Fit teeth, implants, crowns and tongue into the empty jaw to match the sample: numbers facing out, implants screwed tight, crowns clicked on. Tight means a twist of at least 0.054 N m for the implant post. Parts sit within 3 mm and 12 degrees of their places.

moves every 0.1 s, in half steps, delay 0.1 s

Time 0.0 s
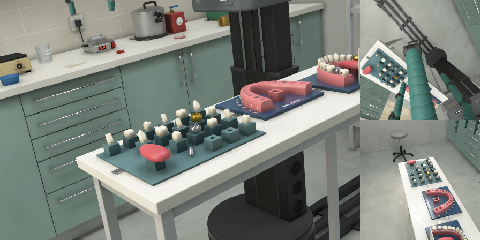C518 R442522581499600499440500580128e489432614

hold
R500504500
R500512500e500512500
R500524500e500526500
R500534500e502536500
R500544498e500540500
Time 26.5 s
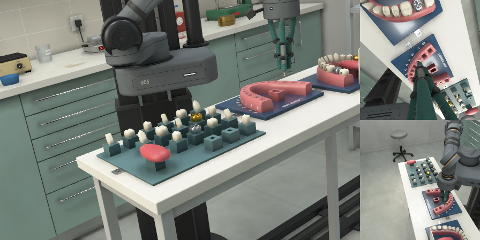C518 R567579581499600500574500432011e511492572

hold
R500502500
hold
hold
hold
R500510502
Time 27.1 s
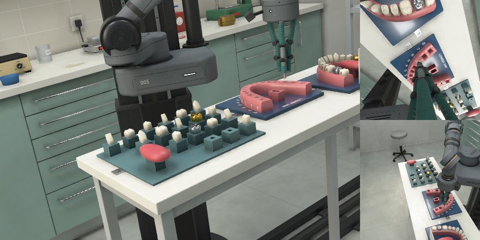C518 R567580581500600500574500432011e511492572

R500520506
R500520506
R500518502
R498516500
R500514500
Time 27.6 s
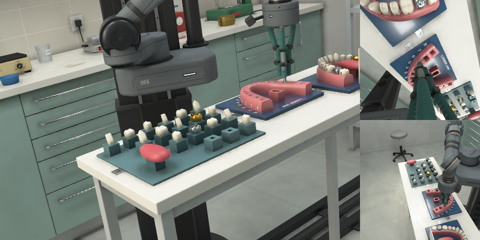C518 R567584582499600500574500432011e512494573

R500508500
hold
hold
R500500500500544500500
R500500500500588500500
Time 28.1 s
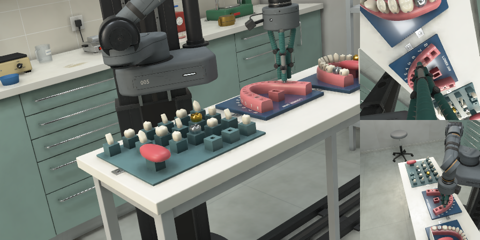C518 R567586582500600500574500432011e512495573

R500500500498604500500
R500500500498602500500
R500500500500602498500e500500500
R500500500500602498500
R500500500498604500500
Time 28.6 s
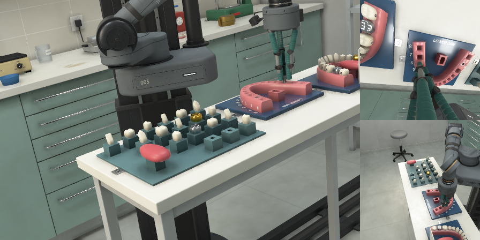C518 R567586582500600500483500401011e512497573

R500500500498604500500e502498500
R500502500498604500500
R500500498500604498500e500496498
R498500500500602498500
R498498500498602500500
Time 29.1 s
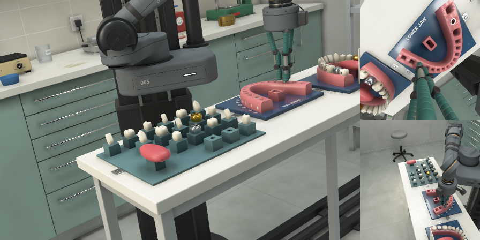C518 R567586582500600500413500451011e512497573

R498498500498604500500e504498502
R498498500498604500500
R500498500500604500500e502498498
R498498500498606500500
R500498500498604500500
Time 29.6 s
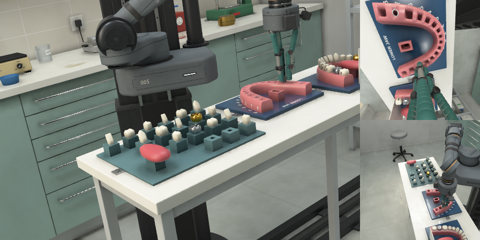C518 R567586582500600501416499554011e512497573

R498498500498604500500
R498498500498604500500
R500498500498598500508
R500498500500560500500
R500498500500522500500
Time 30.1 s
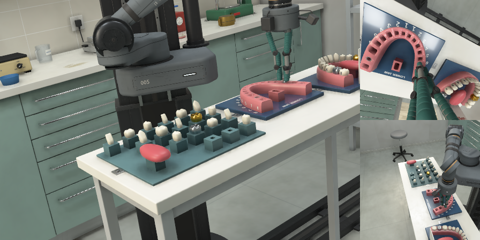C518 R567586582500600500487500599011e511499574

hold
R500502500500492500500
R500502500500454500500
R500500500500414500500
R500500500502396500500
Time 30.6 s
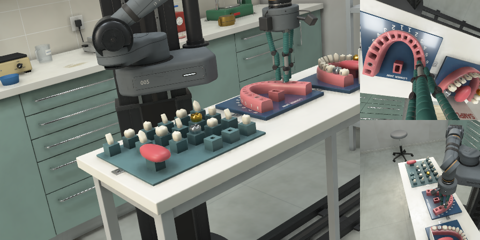C518 R567586582500600500473500596019e511498574

R500500500502394500500
R498500500500394500500
R500498500500394500500
R500500500502394502500
R500500500502394502500
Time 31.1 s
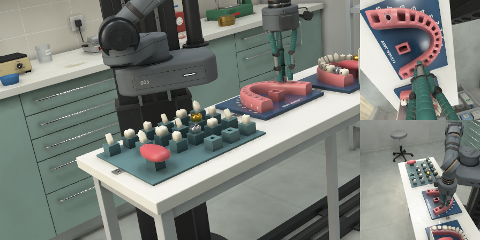C518 R567586582500600500404500529020e513494572

R500500500500394500500
R500500500500394500500e502494500
R500498500502394500500
R500500498502394500500
R500500498502394502500
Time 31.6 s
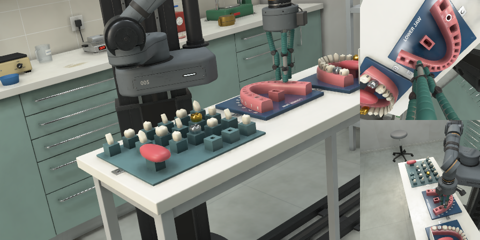C518 R567586582500600500418500443019e513492572

R500500500500394502500
R500500502500394500500
R500500500502394500500
R500500500502394500500
R500500500500394502500e502500502
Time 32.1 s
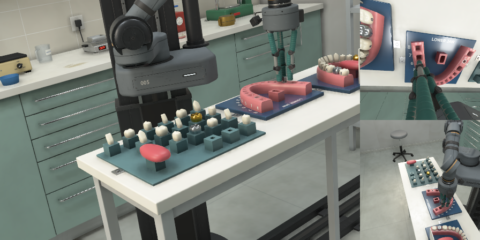C518 R567586582500600500505500400020e515489571

R500500500500394502500
R500500500502394500500
R500500500502394500500
R500500500500394500500
R500500500500394500500
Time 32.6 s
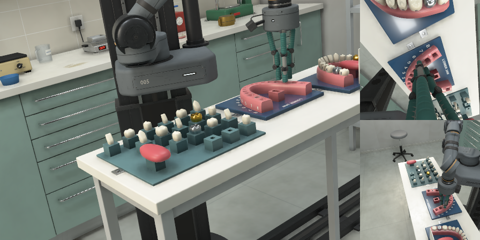C518 R567586582500600500587500450020e515487571

R500500500500392502500
R500500498500394502500
R500500500502402500500
R500500500502438500500
R500498500500478500500
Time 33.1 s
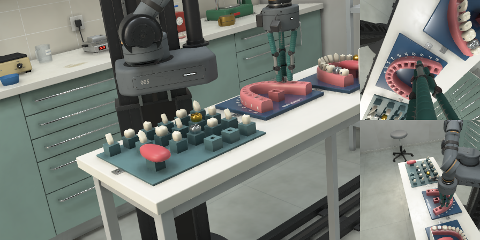C518 R567586582500600500589500545019e517485571

hold
hold
R500500500500502500490
hold
hold
